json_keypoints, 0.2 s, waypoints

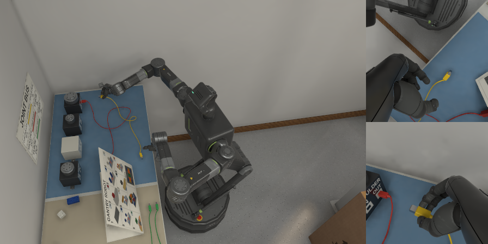R 455 -608 116, 51 -13 -85, -25 -97 0, 11, tips 15 32 124, 24 59 125, 7 58 125, -10 43 56, -22 42 51. L 342 -72 154, 57 -54 -62, 71 -5 70, 18, tips 15 -23 125, 15 -70 126, 7 -44 74, -10 -40 66, -21 -39 60. Base. Camera 606 848 1652, -28 -54 -79, -90 43 3
{"right": {"points": [393.3, -592.1, 218.1, 458.6, -592.9, 116.3, 450.6, -623.2, 116.2], "thumb": [15.3, 32.2, 124.5], "index": [23.6, 59.2, 125.4], "middle": [6.6, 57.9, 125.4], "ring": [-9.9, 43.1, 56.2], "little": [-21.7, 41.9, 50.7]}, "left": {"points": [273.6, -7.1, 227.4, 355.7, -73.5, 167.1, 328.5, -71.4, 140.0], "thumb": [14.9, -23.3, 124.9], "index": [15.0, -69.8, 125.8], "middle": [6.5, -43.6, 74.0], "ring": [-9.7, -39.9, 65.8], "little": [-21.5, -39.4, 59.6]}, "base": [0.0, 0.0, 0.000]}

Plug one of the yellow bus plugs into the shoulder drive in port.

{"right": {"points": [414.2, -598.1, 201.0, 478.1, -604.3, 99.1, 473.0, -623.6, 99.1], "thumb": [16.3, 45.0, 120.1], "index": [22.7, 52.7, 122.8], "middle": [6.0, 50.1, 121.7], "ring": [-10.1, 43.0, 56.0], "little": [-21.3, 41.9, 50.6]}, "left": {"points": [274.4, -7.9, 228.2, 355.7, -74.1, 166.9, 328.7, -72.0, 140.4], "thumb": [14.8, -23.4, 124.9], "index": [15.7, -70.1, 125.8], "middle": [6.4, -43.9, 72.6], "ring": [-9.8, -40.8, 65.1], "little": [-21.1, -39.5, 59.0]}, "base": [0.0, 0.0, 0.001]}
